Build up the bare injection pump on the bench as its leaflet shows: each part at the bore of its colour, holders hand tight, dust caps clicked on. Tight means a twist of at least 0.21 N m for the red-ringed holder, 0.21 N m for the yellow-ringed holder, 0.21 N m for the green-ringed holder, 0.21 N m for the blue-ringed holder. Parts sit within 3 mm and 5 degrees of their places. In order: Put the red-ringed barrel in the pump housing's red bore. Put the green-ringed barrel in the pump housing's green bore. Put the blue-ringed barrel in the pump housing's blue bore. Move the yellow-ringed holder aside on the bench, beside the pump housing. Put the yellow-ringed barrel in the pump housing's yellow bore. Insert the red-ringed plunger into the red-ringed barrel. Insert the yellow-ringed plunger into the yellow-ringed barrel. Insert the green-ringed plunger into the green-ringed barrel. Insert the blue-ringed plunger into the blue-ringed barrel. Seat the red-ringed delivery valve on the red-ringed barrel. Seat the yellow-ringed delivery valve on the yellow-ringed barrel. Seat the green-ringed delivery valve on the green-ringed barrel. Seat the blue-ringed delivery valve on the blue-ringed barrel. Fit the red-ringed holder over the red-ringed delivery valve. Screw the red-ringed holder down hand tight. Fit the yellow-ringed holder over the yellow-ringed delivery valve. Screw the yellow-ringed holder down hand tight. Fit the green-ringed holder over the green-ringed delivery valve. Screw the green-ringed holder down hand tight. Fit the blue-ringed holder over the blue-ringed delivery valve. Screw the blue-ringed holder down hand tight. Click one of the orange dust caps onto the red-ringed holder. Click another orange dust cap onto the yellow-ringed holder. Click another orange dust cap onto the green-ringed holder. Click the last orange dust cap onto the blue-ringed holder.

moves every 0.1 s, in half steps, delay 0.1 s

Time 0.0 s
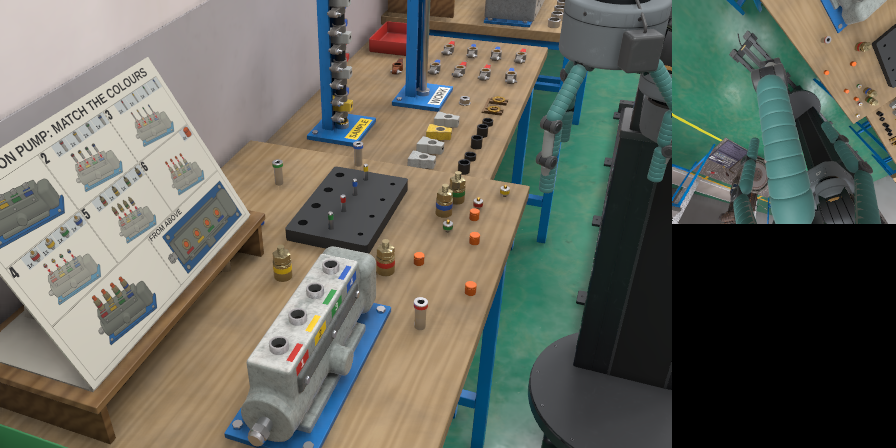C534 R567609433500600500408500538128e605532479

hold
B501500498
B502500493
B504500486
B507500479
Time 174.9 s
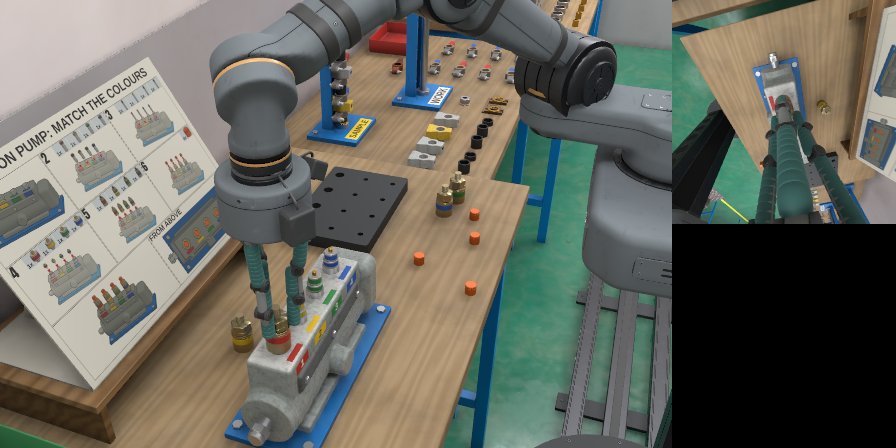C534 R477646417500600500400500507026e525557448

R501500503498610499500
R502500501498610499500
R502500501501612498500
R502500501499612497500
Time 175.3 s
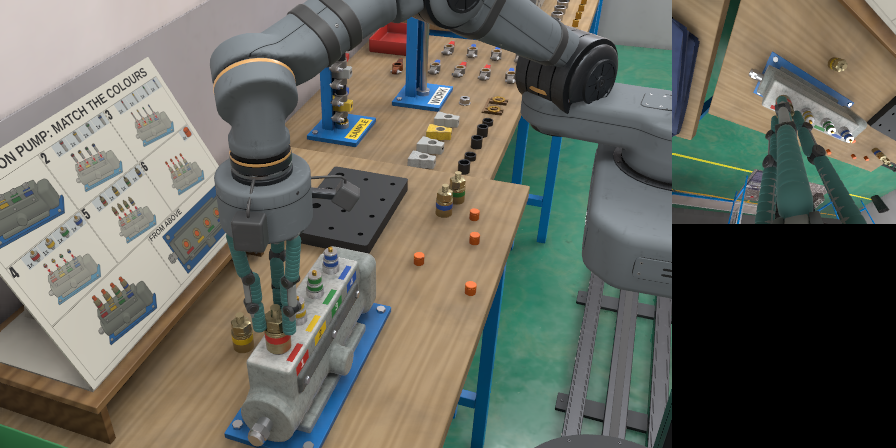C534 R477646417500600500438500578026e525558448

R502500501498612499500
R502500501500612500500e501506503
R502500501500610500500
R502500501500610500500
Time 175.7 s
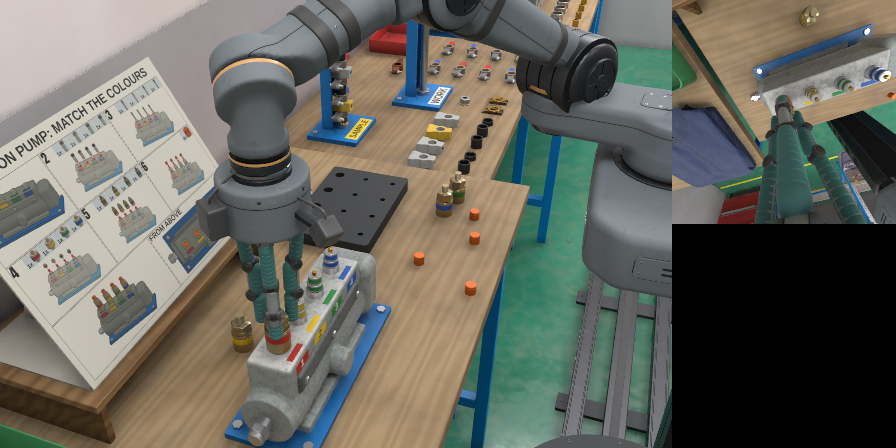C534 R477646417500600500506500600026e525559449

R502500501498610499500
R502500501498612499500e502510507
R502500501500612500500
R502500501500610500500
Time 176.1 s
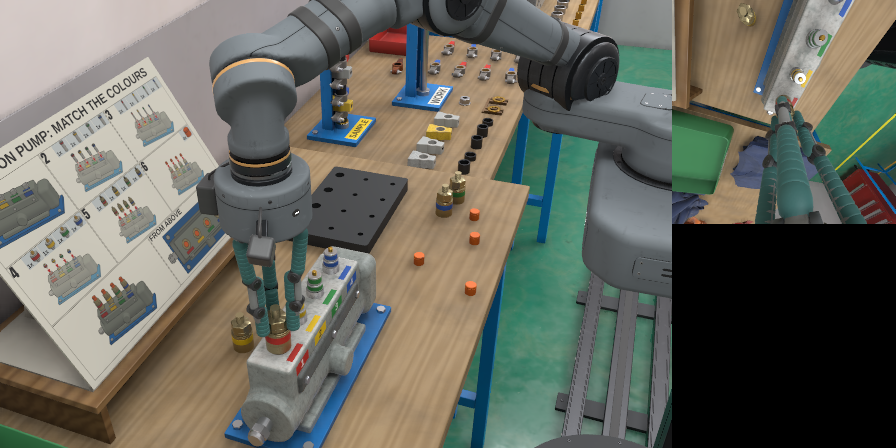C534 R477647417500600500584500554026e525561449

R502500501500610500500
R502500501500610500500
R502500501500610500500
R502500501500612500500
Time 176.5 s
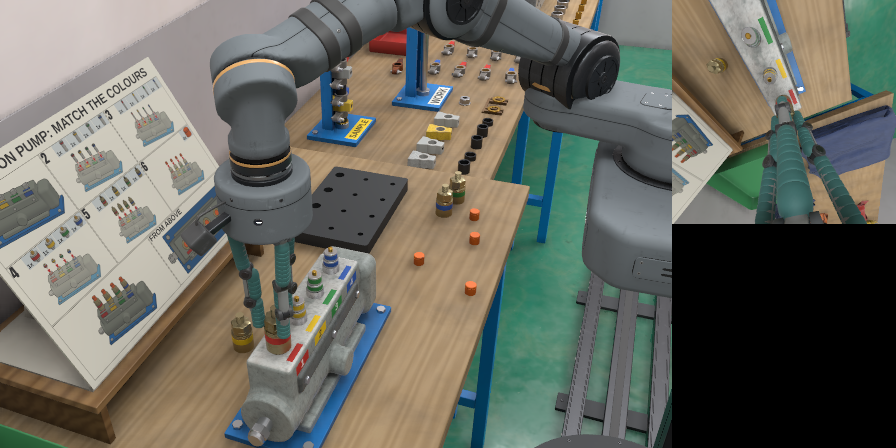C534 R477647417500600500599500486026e525561449

R502500501500612500500e501514503
R502500501500602500500
R502500501500584500500
R502500501500556500500
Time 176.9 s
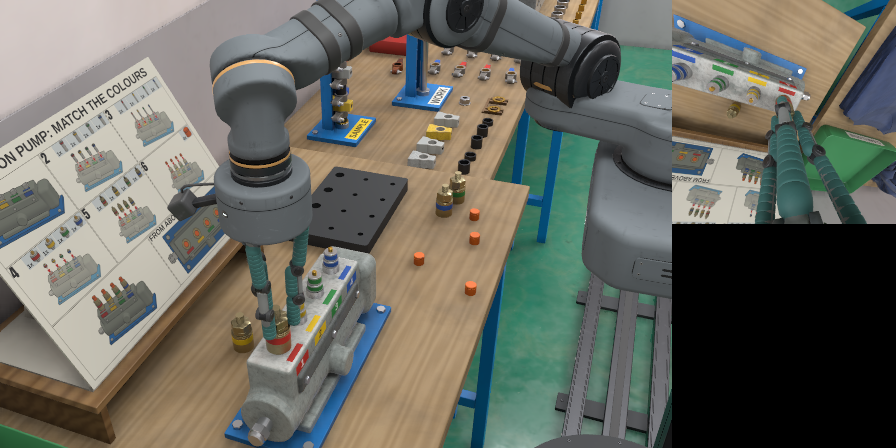C534 R477647417500600500554501416026e525564450

R502500501500524500500
hold
hold
R502500501500500500514
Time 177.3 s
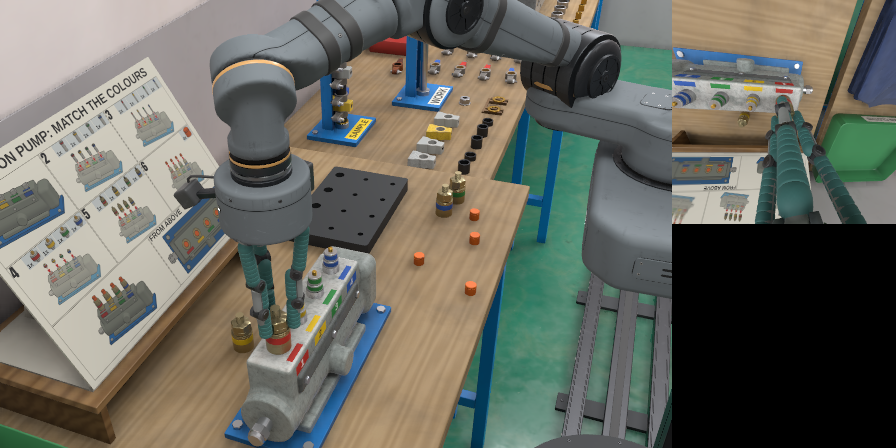C534 R477647417500600500545501411026e525564450

R502500501500500500511
hold
hold
R497500501500492500500
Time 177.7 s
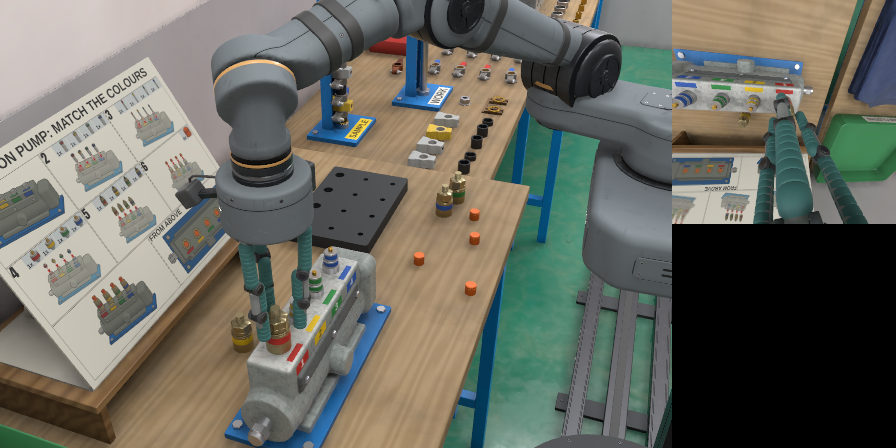C534 R477647417500600501545501411037e525564450

R497500501500452500500
R500498500500412500500
R501498498500392500500
R501500498500388500500
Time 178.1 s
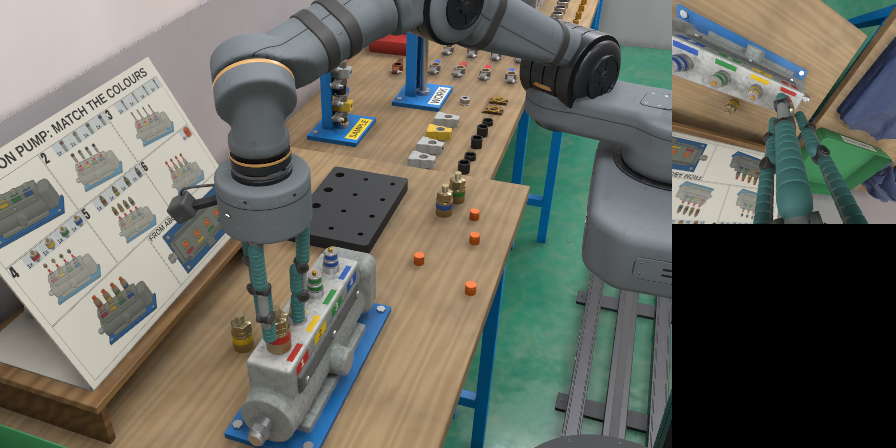C534 R477646417500600500585500447037e525562449

R500500500500390500500
R500500500500390500500
R500500500500390500500e498500499
R500500500500388500500
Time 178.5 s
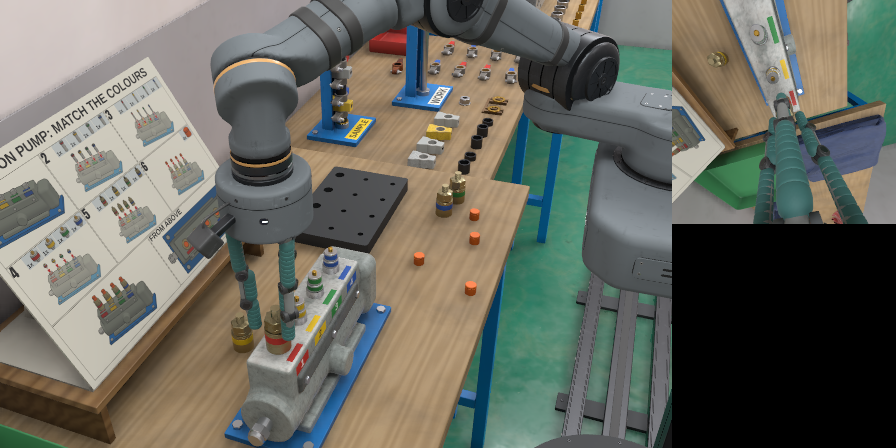C534 R477647417500600500596500527037e525561449

R499500502500390500500
R500500500500390500500
R500500500500390500500
R500500500500388500500
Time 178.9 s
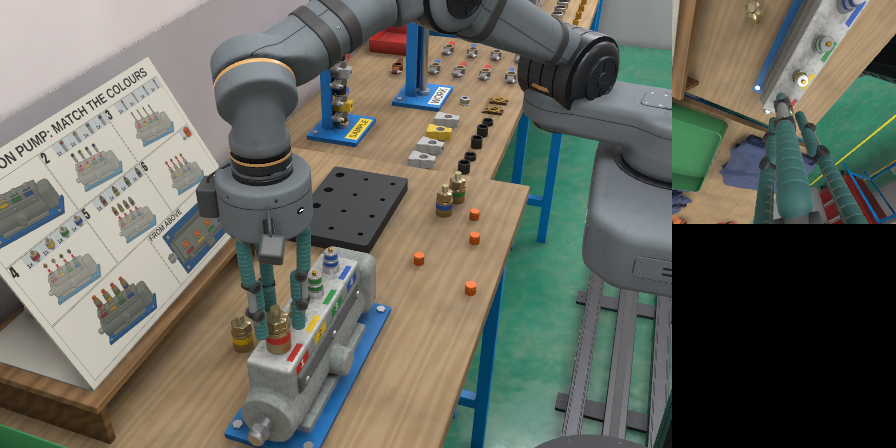C534 R477647417500600500545500589037e525559449

R500500500500388500500
R500500500500390500500
R500500500500390500500e498502499
R500500500500390500500
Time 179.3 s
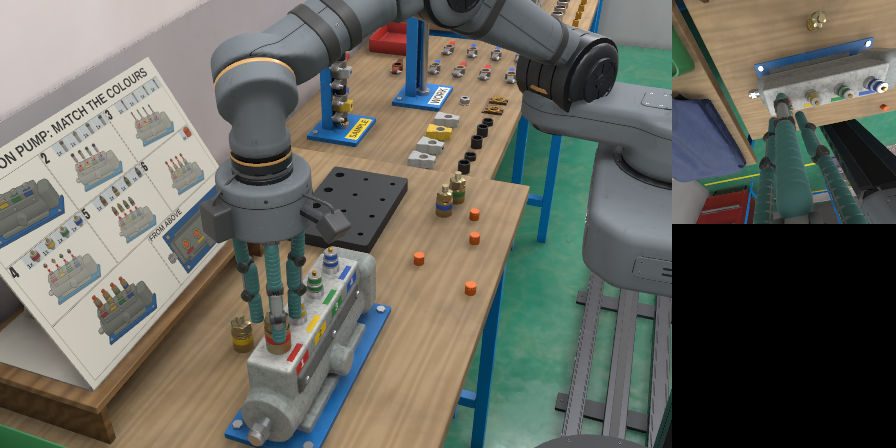C534 R477647417500600500464500593037e525558449

R500500500500390500500
R500500500502390501500
R500500500502390501500
R500500500500390500500
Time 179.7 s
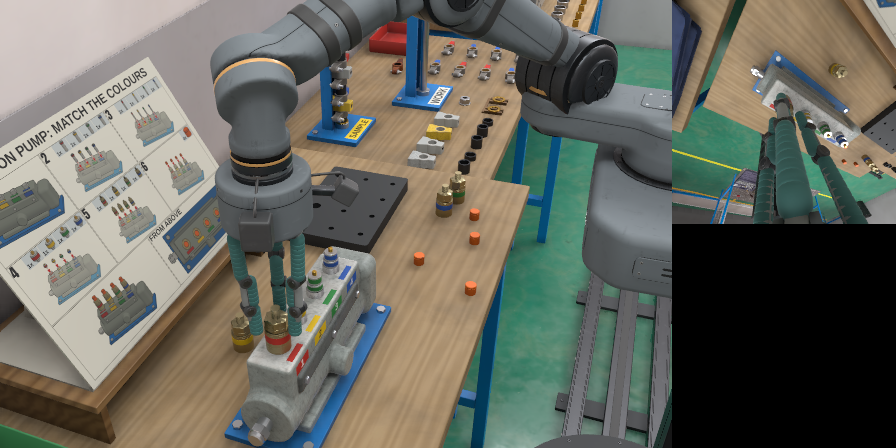C534 R477647417500600500407500537037e525557448

R500500500500390500500
R500500500502390501500
R500500500502388501500
R500500500500392500500e499504502
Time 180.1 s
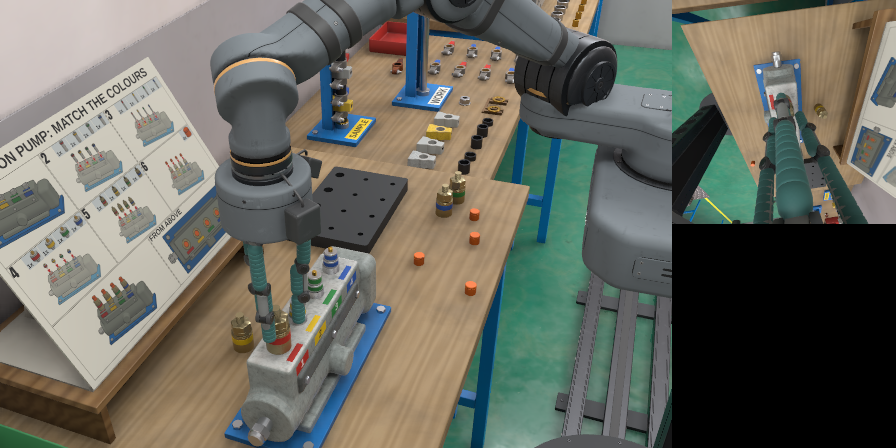C534 R477647417500600500410500456037e525556448

R500500500500408500500
R499500502500428500500
R500500500500460500500
hold
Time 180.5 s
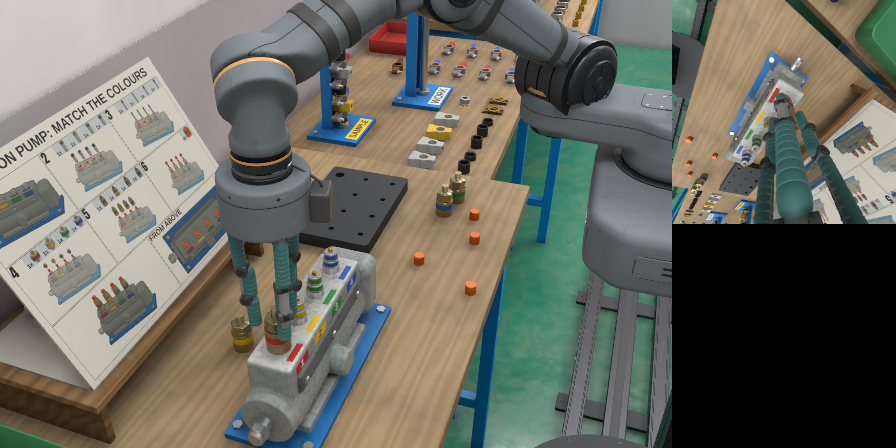C534 R477647417500600500445500417037e525556448

hold
R500500500500500500481
hold
hold
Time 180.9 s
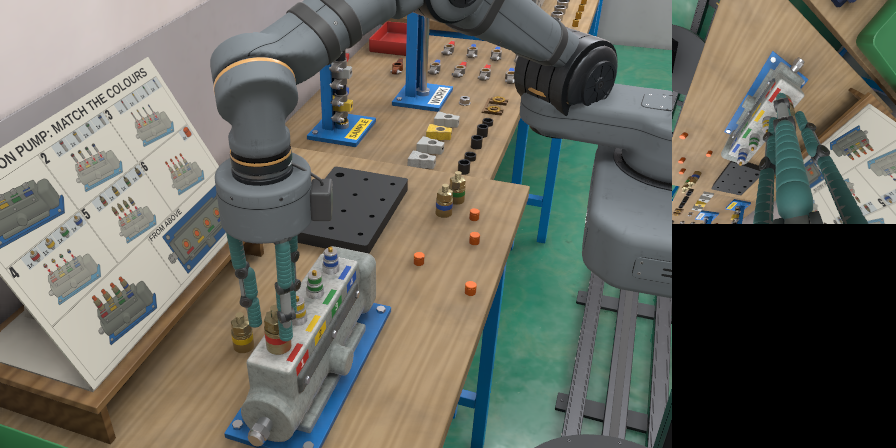C534 R477647417500600500445500416032e525556448

hold
hold
hold
hold
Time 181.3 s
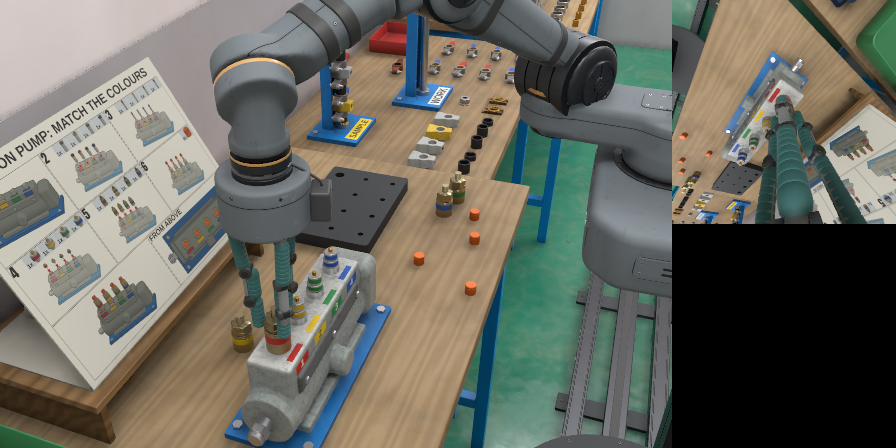C534 R477647417500600500445500416026e525556448

hold
hold
hold
R502500501500508500500
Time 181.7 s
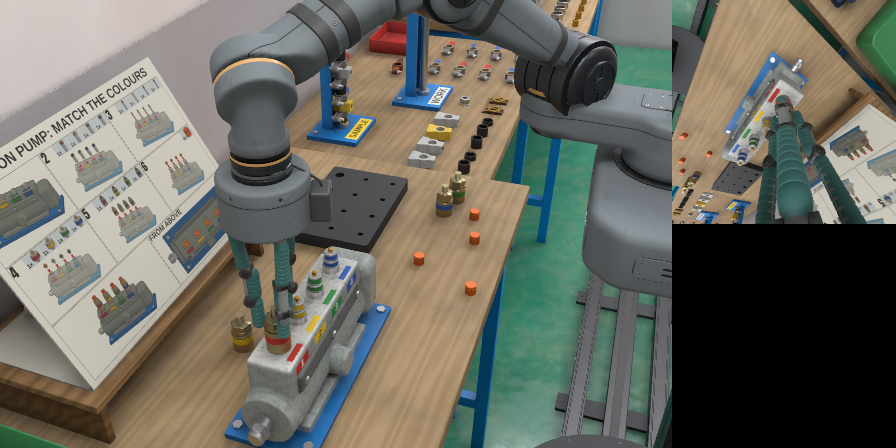C534 R477647417500600500445500416026e525556448

R502500501500544500500
R502500501501584498500
R502500501501604498500
R502500501501606498500
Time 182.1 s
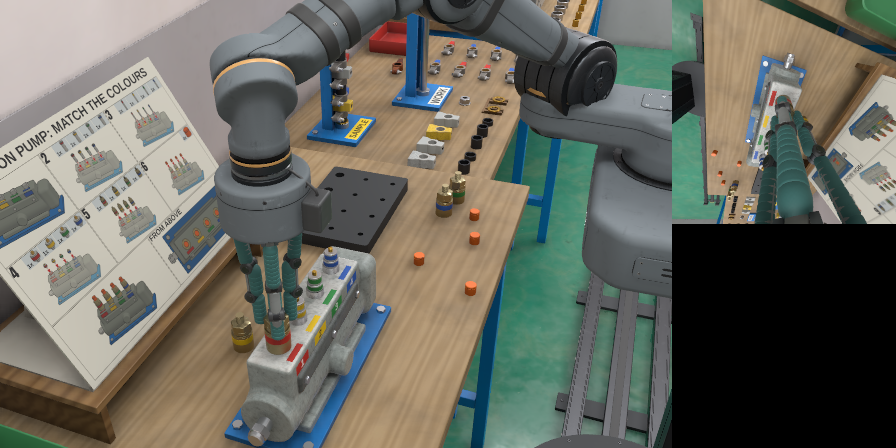C534 R477647417500600500411500455026e525557448

R502500501500606500500
R502500501500608500500e499510502
R502500501500606500500
R502500501498606499500
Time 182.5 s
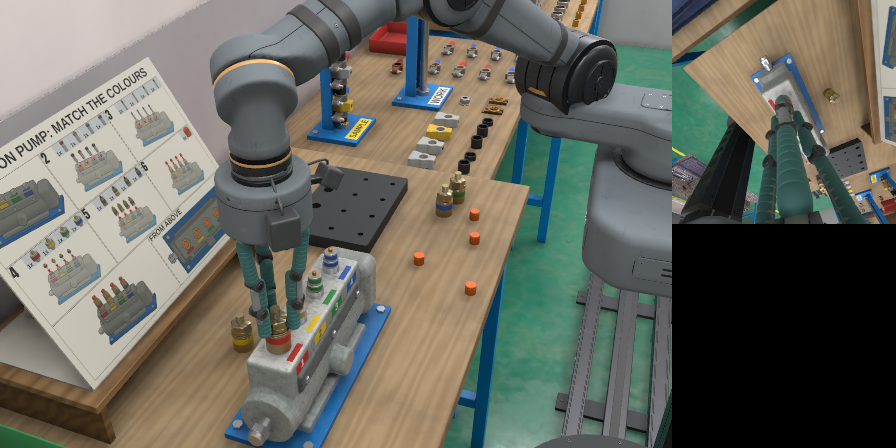C534 R477647417500600500405499532026e525558448

R502500501498608499500
R502500501498608499500
R502500501498606499500
R502500501498606499500
